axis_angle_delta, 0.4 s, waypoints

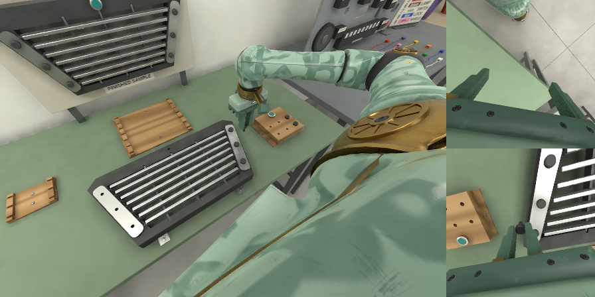R 380 -410 103, 1 0 -100, 17 98 0, 18. L 313 328 131, 1 0 -100, -33 94 0, 110. Base. Head -44 53. Camera 110 -51 544, 44 -42 -80, -69 -72 0

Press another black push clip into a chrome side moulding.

right position: 3.8 14.3 -0.1; rotation: 0.99 0.13 -0.03 0.2; gripper: 0.0
left position: 0.0 0.0 0.0; gripper: 11.0
base: 0.0 0.0 0.0
head: 0.1 0.0
